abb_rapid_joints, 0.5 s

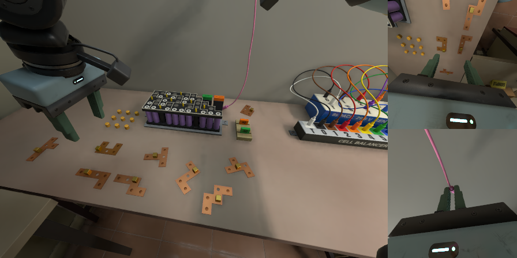R joints 153 39 -85 93 35 -62 -114, 709 -203 1245, 100 1 0, -1 100 -1, 11. L joints 156 36 -95 109 108 -106 -39, 471 190 981, 9 24 -97, -94 35 0, 60. Torso joints 265. Base. Camera 238 -9 1169, 71 -7 -70, -10 -99 0
T_ROB_R: MoveAbsJ [152.6,38.7,-84.6,93.4,35.2,-61.8,-113.7], vmax, fine, tool0;
T_ROB_R: g_MoveTo 11.0;
T_ROB_L: MoveAbsJ [156.0,36.0,-94.8,108.9,107.8,-106.3,-39.0], vmax, fine, tool0;
T_ROB_L: g_MoveTo 59.9;
Set_torso [265.0];
Set_base [0.0,0.0,0.0];

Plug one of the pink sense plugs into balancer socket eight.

T_ROB_R: MoveAbsJ [152.2,37.1,-80.7,90.3,36.8,-62.6,-118.1], vmax, fine, tool0;
T_ROB_R: g_MoveTo 0.0;
Set_base [-0.1,-0.1,0.0];
